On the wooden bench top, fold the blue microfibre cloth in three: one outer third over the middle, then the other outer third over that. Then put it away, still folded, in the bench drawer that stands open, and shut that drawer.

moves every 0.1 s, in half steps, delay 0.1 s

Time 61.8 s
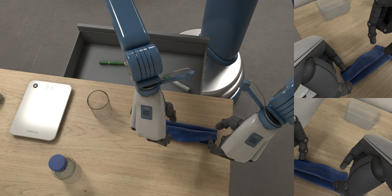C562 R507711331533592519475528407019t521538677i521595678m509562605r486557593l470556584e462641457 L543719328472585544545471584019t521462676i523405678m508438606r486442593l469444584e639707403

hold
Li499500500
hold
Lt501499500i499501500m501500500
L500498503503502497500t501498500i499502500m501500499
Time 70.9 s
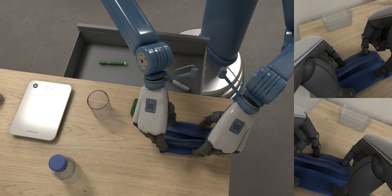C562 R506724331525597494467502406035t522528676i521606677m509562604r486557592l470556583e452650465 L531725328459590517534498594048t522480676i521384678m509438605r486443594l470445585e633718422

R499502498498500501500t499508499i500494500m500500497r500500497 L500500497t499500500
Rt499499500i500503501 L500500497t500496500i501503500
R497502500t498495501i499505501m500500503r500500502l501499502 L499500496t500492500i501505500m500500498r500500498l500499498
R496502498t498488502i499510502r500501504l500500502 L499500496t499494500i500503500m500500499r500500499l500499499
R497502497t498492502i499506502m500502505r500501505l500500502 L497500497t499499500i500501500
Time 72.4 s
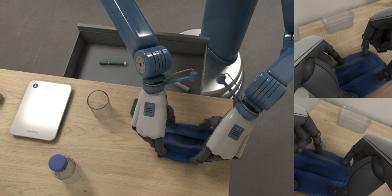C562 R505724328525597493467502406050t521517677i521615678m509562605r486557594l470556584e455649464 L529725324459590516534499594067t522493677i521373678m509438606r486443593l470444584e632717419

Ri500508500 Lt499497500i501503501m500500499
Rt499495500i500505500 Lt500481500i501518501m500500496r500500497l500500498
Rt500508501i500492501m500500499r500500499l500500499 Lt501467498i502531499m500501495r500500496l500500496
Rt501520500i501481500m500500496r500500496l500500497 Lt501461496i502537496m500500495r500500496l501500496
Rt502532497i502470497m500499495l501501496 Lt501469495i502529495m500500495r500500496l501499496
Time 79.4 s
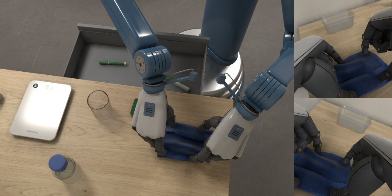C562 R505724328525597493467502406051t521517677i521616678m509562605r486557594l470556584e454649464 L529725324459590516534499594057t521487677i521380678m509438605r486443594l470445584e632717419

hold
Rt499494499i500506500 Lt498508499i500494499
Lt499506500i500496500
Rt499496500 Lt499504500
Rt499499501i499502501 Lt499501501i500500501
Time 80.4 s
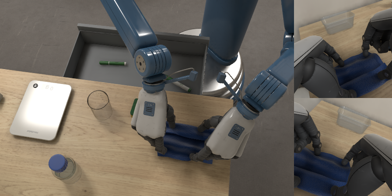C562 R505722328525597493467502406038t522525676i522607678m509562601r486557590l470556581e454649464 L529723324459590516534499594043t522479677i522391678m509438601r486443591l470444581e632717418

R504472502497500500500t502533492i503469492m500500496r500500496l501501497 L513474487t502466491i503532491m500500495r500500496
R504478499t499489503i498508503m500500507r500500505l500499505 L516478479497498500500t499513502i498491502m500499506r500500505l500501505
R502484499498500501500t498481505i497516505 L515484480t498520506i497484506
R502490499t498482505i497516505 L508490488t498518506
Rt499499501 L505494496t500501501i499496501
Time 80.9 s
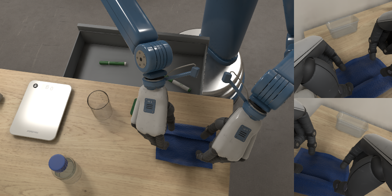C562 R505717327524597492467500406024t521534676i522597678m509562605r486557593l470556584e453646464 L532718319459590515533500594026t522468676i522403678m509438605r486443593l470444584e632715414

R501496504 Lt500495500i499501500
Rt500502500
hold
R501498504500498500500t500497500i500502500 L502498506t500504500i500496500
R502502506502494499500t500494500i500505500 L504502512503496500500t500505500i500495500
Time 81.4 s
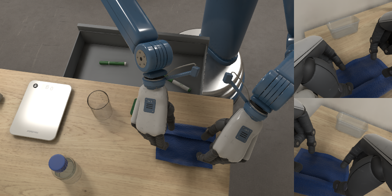C562 R505717327524597492467500406023t521536676i521598678m509562605r486557593l470556584e453646464 L532718319459590515533500594023t522464677i521402678m509438606r486443594l470444584e633715413

R506506511506488498500t500495500 L508506519507492499500t500505500
R507508515510482497500 L514512530510488497500
R508510514510480497500 L515516531510488497500
R507516512506486498500 L510520525
R505518509 L504520512503498500500
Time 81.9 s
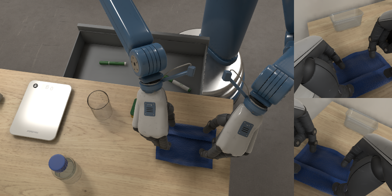C562 R507719330527596502480508402030t521531676i522603678m509562606r486557593l470556584e454646463 L535721325459589518525493596031t521470677i521398678m509438606r486443594l470444584e633717418

R499520506 L502518506502500499500
R499514506500500500500t501501500 L501514504t500497500i500501500
R501506507t501506499i500495499m500500499 L499506506t500493499i500505499m500500498r500500499l500500499
R502502509502500499500t501515498i501486498m500500496r500501497l500500497 L501500507t501486498i501512498m500500495r500499496l501500497
R502502509t502526494i503475494m500499495r500500496 L502500509503500500500t501478495i502521495r500500496l501499496
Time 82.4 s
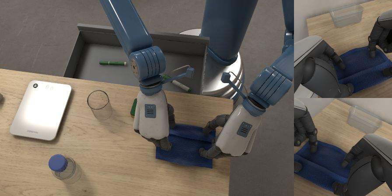C562 R507723331527596502481508402026t522534676i522600678m509562605r486557593l470556584e455648463 L535724326459589518525492596025t522465676i522400678m509438605r486443593l469444584e633717421

R502500509503500500500t502532490i504468490m500500495r500500496l501501496e510510497 L502500509t503470491i504529491m500500495r500500496l501499496
R502498509t502524492m500500495r500500496l501501496 L502498506502502499500t502476493i503523493m500500496r500500496l501499496
R503496507503498500500t501513496i501488496m500500496r500500496 L502496506502502499500t501486496m500500496r500500496
R501494507t501509498i501492498m500500496r500501496l501501497 L502496506t500490497i501509498m500500496r500499496l500499497
R501496507502500499500t501509498m500500496r500501496l500501497 L501498507503500500500t500491498i501508499m500500496r500499496l500499497
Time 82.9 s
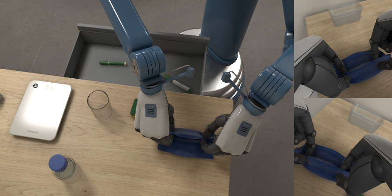C562 R508724332527596505482510402000t523555672i524579673m509561597r486557587l470557578e455649464 L536725327459589520526490596000t523445672i524420674m509438597r486443587l470443578e633717421

R501498507502500499500t501507499i501493499m500500496r500501496l500501497 L501498507504502499500t500495499i500505499m500500496r500499496l500499497
R501498507t500502500i500497500m500500496r499501496l500501497 L501498507t500498501i500501501m500500496r499499496l500499497
R501496504503500500500t499499501i499500501m500501496r499501496l500501497 Lt499500501i499499501m500500496r499499497l500499497
R501492504t499498502i499502502 L501494504t499502501i499497501m500499497r499498498
R501484504500500500500t499497502i499503502m500502498r500502498 L501484502t499502501i499497501
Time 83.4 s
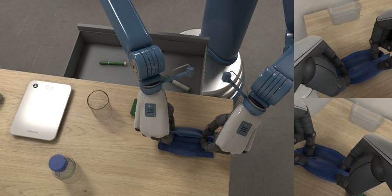C562 R508723333528596507482512402000t522554674i523580675m509562591r486559581l469559573e455649463 L536725328460589522527488596000t522446674i523420676m510437591r486441581l469441573e634717420

R497476497497500500500t500497501i500503501m500501500r500502500 L499476496497500500500t499503501m499499501r500499500l500500501
R494470479493502501500t500494501i499506501m500499506r500499502l501499502 L495468484493498501500t499506501i499495501m499500503r500500504l501502503
R491472463490502503500t500490501i499509501r500498509l501497508 L492470468490494503500t500510501i499491501m499502510r500501506l501503508
R488482453487504503500t500490501i499509501m499499512r500498507l501497510 L489482455487492503500t500511501i499491501m500502513r500502510l502504508
R485492453487504503500r500499505 L489492455487494503500m500501510l501501508
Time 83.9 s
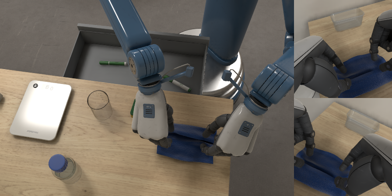C562 R506718327527596502481507402009t522545676i522589678m509562596r486558586l470557578e456646462 L534719323458589516524493597009t521455676i522411677m509438596r486441586l469444578e632717417

R490496465487504503500m500500507r500500503l500499505 L491496466488496502500m500499506r500501507
R493496482r500500503 L495494481491496502500m500499503r500500503l500500502
R499496496m500500503r500500503 Lr500500502l500500501
Rr500500503
Rr500500503
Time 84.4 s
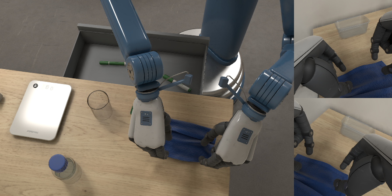C562 R504717320525597495479500402016t522540676i522593678m509561605r486557591l469555585e460646459 L533718316457590509521500598017t521460676i522407678m509438605r486443593l470445584e629717415

hold
R498502501 L502502499
R499510498 L502512496
R497518497 L502520493
R497524497498498501500 L502524496
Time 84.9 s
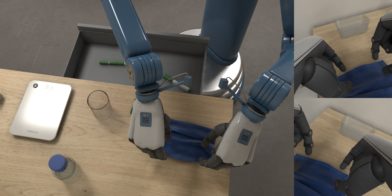C562 R503719319525597495479500402016t522540676i522593678m509561606r486557594l469555585e460646459 L533721315457590509521500598017t521460676i522407678m509438605r486443594l470445585e629717416

R497524500 L502522499
R500520503 L501522502
R500512503 L501514502
R500506503 L500506503i500499500
Rt500501500i500498500 L498506501500498500500t499496499i500503499m500500499r500500499l501500499
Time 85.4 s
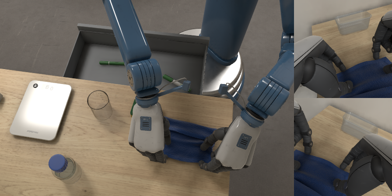C562 R503724318525597494480500402016t522540676i522593678m509561606r486557594l469555585e463649459 L533725314457590509521500598016t523460676i522407678m509438605r486443594l470445585e629718418

Rt499504499i500494499m500500497r500500497l501501498 Lt499492498i501508498m500500495r500500496l501500496
Rt500508499i501491498m500499495r500500496l501501496 Lt500487497i502512497
Rr500500496 Lt499487497i501511497m500500495r500500496l501499496
Rt499505499i500498499m500500495r500500496l501501496 Lt499493499i501506499m500500496r500500496l501499496
Rt498501500i499502501m500500495r500500496l501501496 Lt498499500i499501500m500500496r500500496
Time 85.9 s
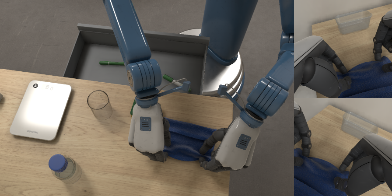C562 R503724318525597495479500402006t523546675i523585676m509561601r486557590l470556581e464649458 L533726314457590509521500598000t524448673i523418675m509438599r486443589l470444580e629718418

R501504504t498499500i499503501r500500496 Lt498503502i499497502m500500496r500499496l500499497
Rt498498501i499503501m500501497r500501497l500501497 Li499496502m500500496r500499496l500499497
Rm500501499r499501499l500500499 Lt498504502m500500496r500499496l500499497
Rm500501501r499501501l500500501 Lm500499498r499498498
Rt498497501m500500503r500500503l500499503 Li499498501m500500501r499499501l500500501
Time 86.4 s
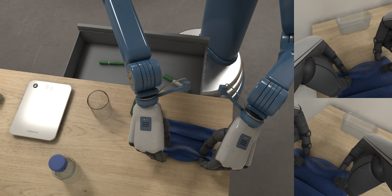C562 R503724318525597495479500402007t523546675i522588677m509562596r486558585l470557577e463649458 L533726314457590509520500598000t524448675i523416677m510438593r486442583l470442575e629718418

Rt499503500i501496499m500500504r500500503l500499503 Lt498499500i500503500m500500504r500500503l500501503
Rt500514496i502484495m500500501r500500501l501500501 Lt499487496i502515495
Rt501526491i504473490m500501498r500501497l501501498 Lt501475490i505527489m499499500r500499500l501500500
Rt502529489i505473489m500500496r500501496l501501497 Lt501474490i505526489m500499496r499499497l501499497
Rt501523491i504480492m500500496r500501496l500501497 Lt501476491i504523491r499499496
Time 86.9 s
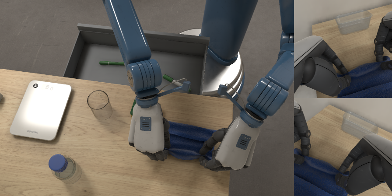C562 R503725319525597495479500402000t524554673i524577674m509562597r486558586l470557578e463649459 L533726314457590509520500598000t524445674i524421675m509437595r486441585l469443577e629718418

Rt501523491i503479492m500500496r500501496l500501497 Lm500500496r500499496l500499497
Rt500523491i502478491m500500496r500501496l500501497 Lt499478491i501522491m500499497l500499498
Rt500522492i502480492m500501496l500501497 Lt499480493i502519493r500498498l500499498
Rr499501497 Lt499483494i502516494m500499498l500499499
Rt500520493i502482493m500502498r499502498 Lt499485495i502514495
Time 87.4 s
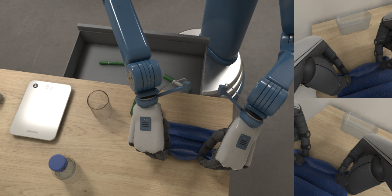C562 R503724318525597494479500402000t523555674i523577675m510563591r486559581l469559573e463649459 L533726314457590509520500598000t524444675i524422676m509436590r486439580l469441573e629718418

Rt501522492i504480492l500500499 Lt499486495
Lt499487496i502513496
Rt501521492 Lt499488496i502512496
Rt500520493i502481493
Rt500519493i502482493 Lt499489497i501510497r500500499
Rt500518494i502483494 Lt499491497i501509497
Rt500517494i502485494 Lt498492498i500508498
R502500506t499514496i501487496 L501500504t498494498i500506498
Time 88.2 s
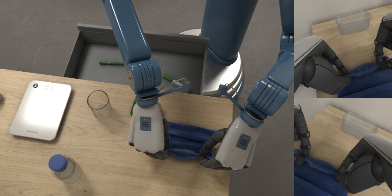C562 R503724318525597494479499402000t524555675i524577676m510564589r486561579l468559572e463649459 L533726314457590509520500598000t524444675i524421677m509436589r486439579l469441572e629718418

R503492507t499512496i501489496 L501494507t498496499i500505499
R503480513t500511497i502490497 L502484512t498497499i500503499
R503464523t499509497i501492498m500500499 L502468519t498499500i500502500m500501502r500500501l501501501
R506458533t499507498i501495499 L506458526i500501500m500501504r500501503l501501503
R509468547502500499500t499505499i500496499 L507464538502502499500t499500500i500501500m500502506r500502505l501502504
